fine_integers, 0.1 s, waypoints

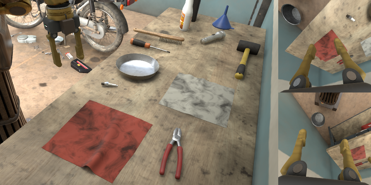R 365 7 250, 0 0 -100, 0 100 0, 100. L 480 386 174, 9 7 -99, -34 94 3, 55. Camera 1127 341 543, -72 32 -61, 34 94 8
36460,673,24967,5,31415,-47,10000,48033,38564,17409,-5188,29925,772,5543

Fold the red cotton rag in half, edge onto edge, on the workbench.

36499,759,25006,5,31417,-36,10000,53973,35736,15216,-7023,28950,949,4643
